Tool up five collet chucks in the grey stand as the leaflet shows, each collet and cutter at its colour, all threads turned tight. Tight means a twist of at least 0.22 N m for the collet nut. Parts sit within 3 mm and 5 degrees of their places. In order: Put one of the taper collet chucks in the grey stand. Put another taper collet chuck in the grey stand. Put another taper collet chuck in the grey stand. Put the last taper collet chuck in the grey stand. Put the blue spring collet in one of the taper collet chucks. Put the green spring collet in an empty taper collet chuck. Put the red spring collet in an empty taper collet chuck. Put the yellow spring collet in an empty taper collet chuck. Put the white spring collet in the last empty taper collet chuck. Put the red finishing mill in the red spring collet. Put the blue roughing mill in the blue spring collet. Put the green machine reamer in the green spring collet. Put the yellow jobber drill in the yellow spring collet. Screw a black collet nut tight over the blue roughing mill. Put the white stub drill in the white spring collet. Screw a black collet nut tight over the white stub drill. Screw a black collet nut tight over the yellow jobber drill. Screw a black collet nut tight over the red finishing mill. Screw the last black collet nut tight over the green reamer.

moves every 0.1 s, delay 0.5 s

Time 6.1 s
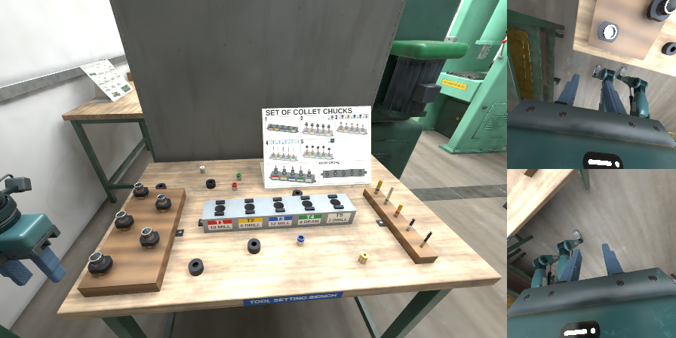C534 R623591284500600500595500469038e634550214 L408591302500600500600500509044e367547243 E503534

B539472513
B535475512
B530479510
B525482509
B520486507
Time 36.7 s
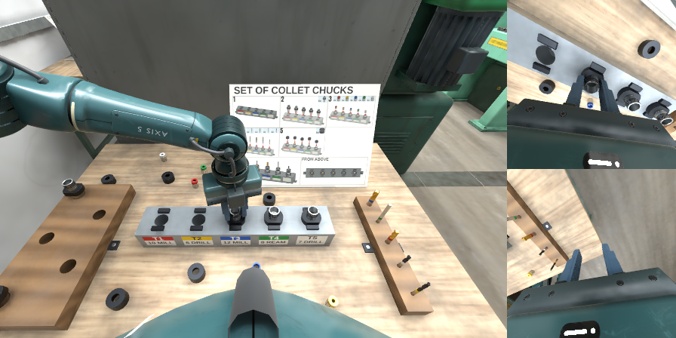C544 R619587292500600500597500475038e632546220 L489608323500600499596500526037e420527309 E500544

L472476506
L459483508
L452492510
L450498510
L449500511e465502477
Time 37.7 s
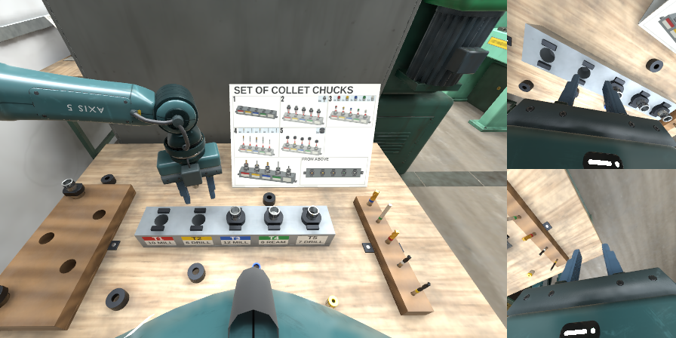C544 R619587292500600500597500475038e632546219 L464596328500600499596500526044e396522296 E500544

L449500511
L450501511
L449501510
L449500511
L450500511501500501500
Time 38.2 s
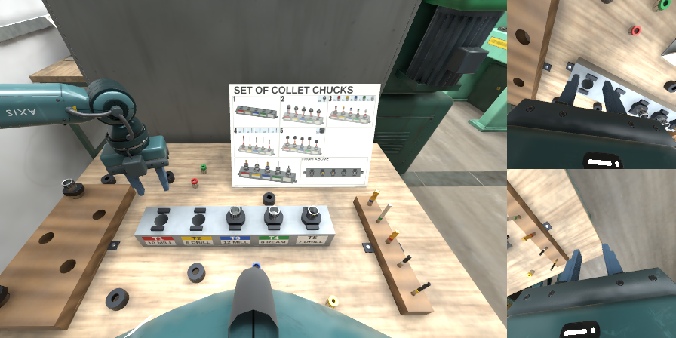C544 R619587292500600500597500475038e632546219 L436596334500600499597500526044e382525282 E500544

L450500511e495502492
L450500510e497500495
L451501510
L454504509
L465506508
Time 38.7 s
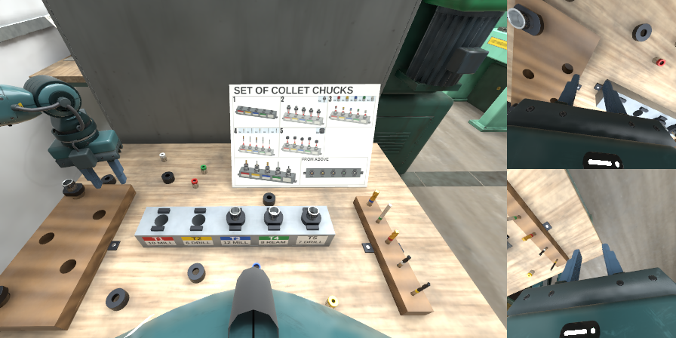C544 R619588292500600500597500475038e632546220 L408597340500600499597500526044e375530273 E500544

L477508505
L490507503
L497506501
hold
L500502500
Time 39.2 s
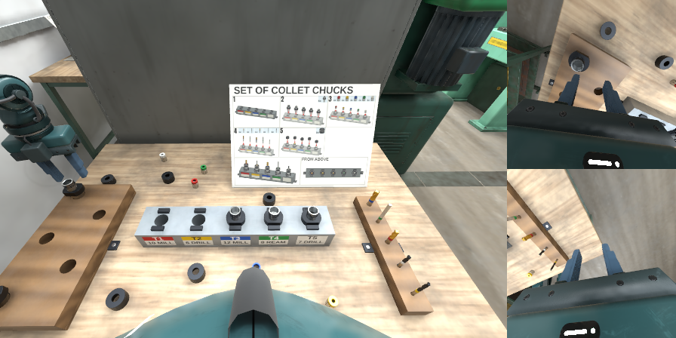C544 R619587292500600500597500475038e632546220 L382598346500600500596500526044e374531272 E500544

hold
hold
hold
L500508500
L500515499
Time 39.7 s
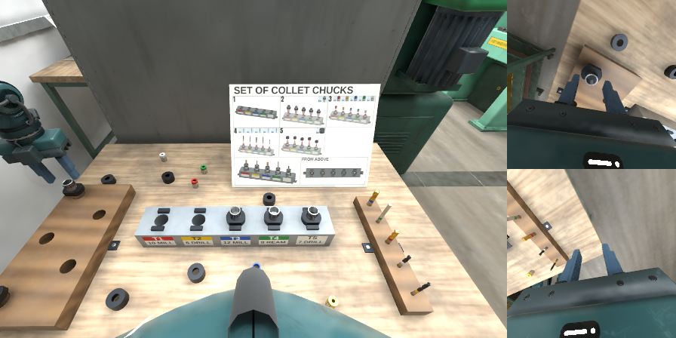C544 R619587292500600500597500475038e632546220 L377600347500600500597500526044e374532273 E500544

L500518499
L500515500
L500509500
hold
hold
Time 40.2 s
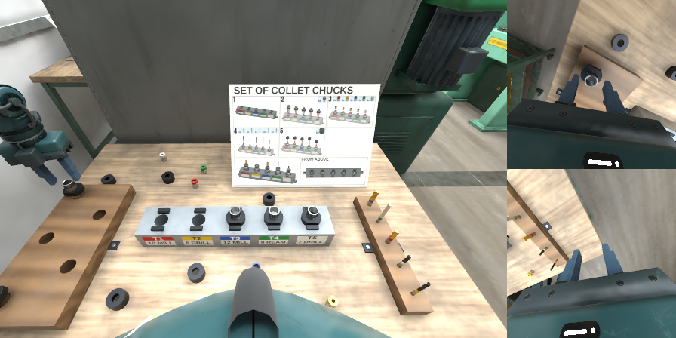C544 R619587292500600500597500475038e632546220 L378604347500600500597500526044e374533273 E500544

L500500500500500500470
hold
hold
hold
hold
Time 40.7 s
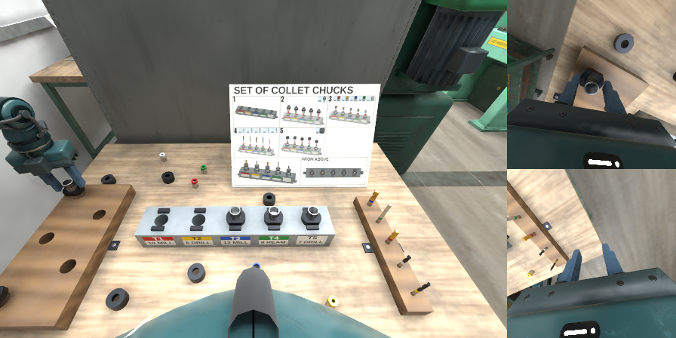C544 R619587292500600500597500475038e632546220 L378608346500600500597500526044e374535274 E500544

hold
L500498500
L500491500
L500481500
L501467500
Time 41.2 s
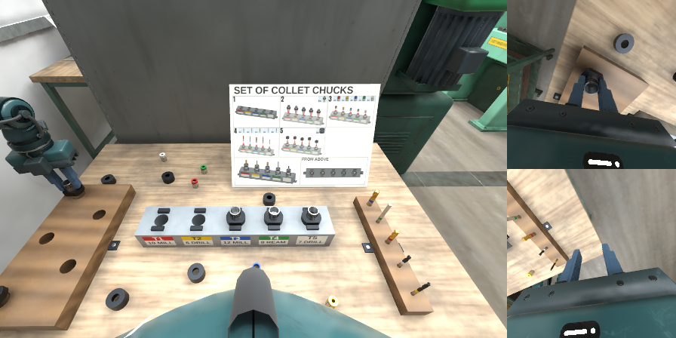C544 R619587292500600500597500475038e632546220 L378608347500600500596500526024e374535274 E500544

L504457500
L516460497e499485494
L531470493e499488494
L541483489e499492495
L547492487e500494498
L550497487
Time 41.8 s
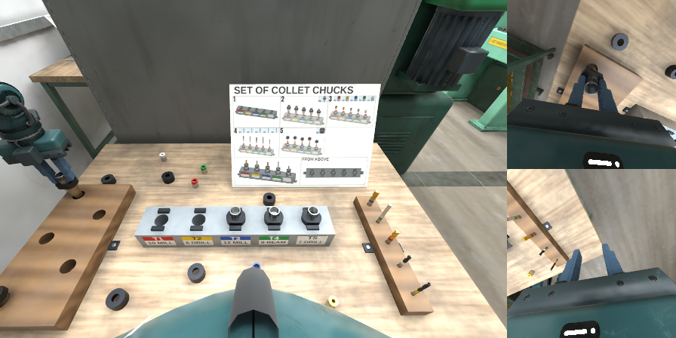C544 R619587292500600500597500475038e632546219 L378596346500600500596500526024e374531272 E500544

L551499487
L551499487
L551499487
L550499487e510492514
L551500486e513490517
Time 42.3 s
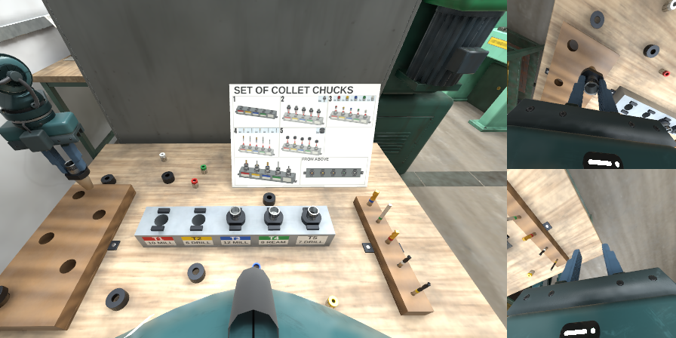C544 R619587292500600500597500475038e632546220 L400587340499600500596501526024e374527270 E500544

L550499487e515491519
L551499487e517492521
L551499487e521491523
L550499486e525489524
L548500487
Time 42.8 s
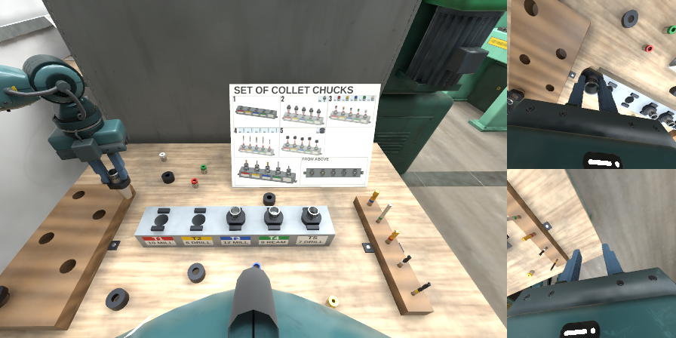C544 R619587292500600500597500475038e632546219 L428588333499600500596501526024e379523277 E500544

L545502488
L535504490
L523505494
L511505497
L504504499
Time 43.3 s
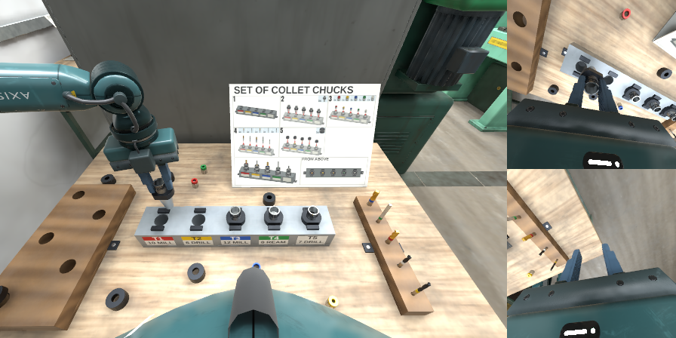C544 R619587292500600500597500475038e632546220 L455588326499600500596501526024e391519290 E500544

L500502500
hold
hold
L500499500
hold
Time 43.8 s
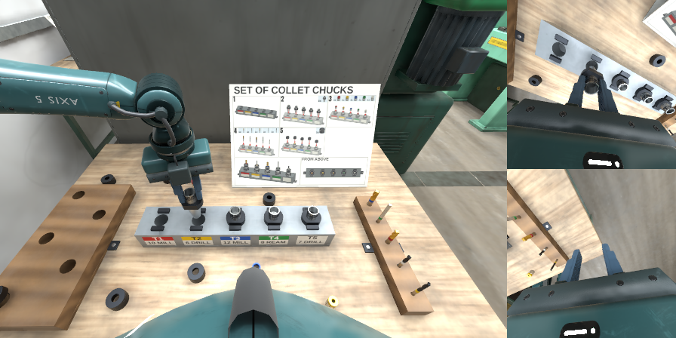C544 R619587292500600500597500475038e632546219 L466591322499600500596501526024e399519296 E500544

hold
L500502500
L500506500
L500511500
L500515500
L500518500e504506504
L500520499e503506504
L500519500e503508504
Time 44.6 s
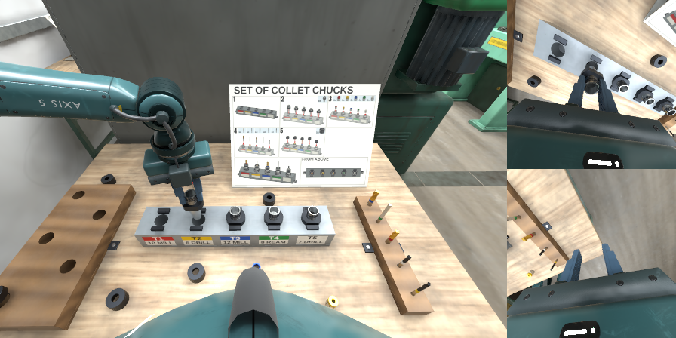C544 R619587292500600500597500475038e632546219 L466593323499600500597501526024e399520297 E500544

L500517500e501508503
L500512499e503507503
L501507499e502504502
Le502500501
hold
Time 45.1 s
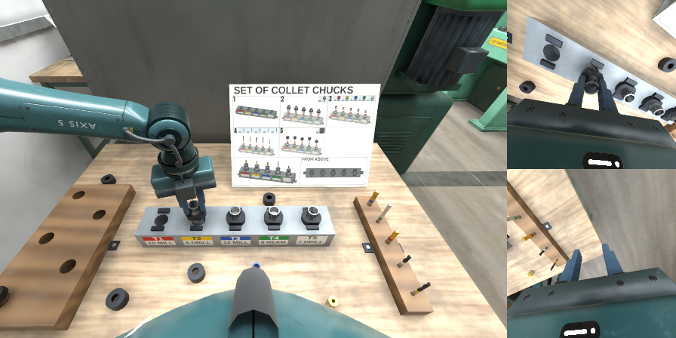C544 R619587292500600500597500475038e632546219 L466603323499600500596501526024e400524299 E500544

hold
R493496500 L500500500500500500513
R483493501
R468494502
R455497503
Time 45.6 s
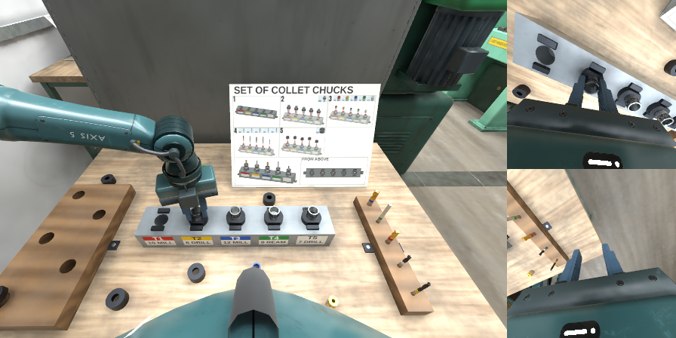C544 R619587292500600500597500475038e632546219 L466607323499600500596501526024e401525300 E500544

R449500503
R448502503 L499499500500500500507
R448503503 L499492500
R447502503 L498484499
R447502503 L491476495
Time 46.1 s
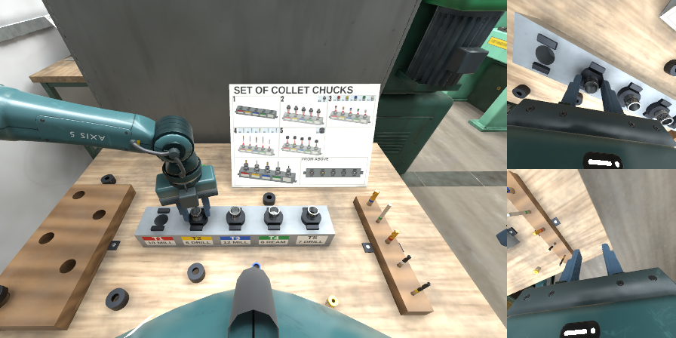C544 R606585293501600500597499475038e633544225 L466607323499600500596501526037e401525300 E500544

R448503504e491484551 L480473491
R448502504e486481554 L468480485
R448502504e480481556 L458490480
R448502504e475484556 L454496479
R448503503e468485555 L454499479
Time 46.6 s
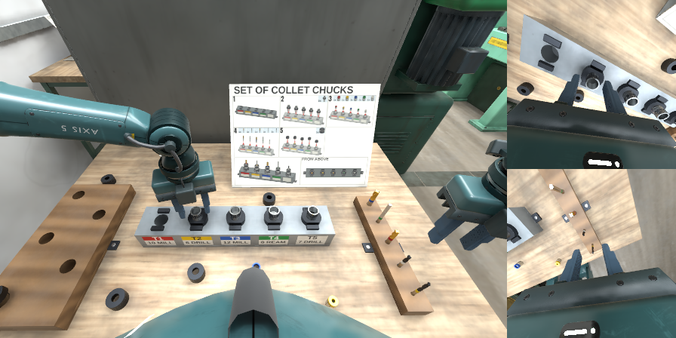C544 R578586295501600500597499475038e633538246 L464601322499600500596501526044e398523297 E500544

R448503502 L454501478
R448502502 L454501478
R447502503 L454501478
R448503504e452492539 L454501478
R450504504 L453501479
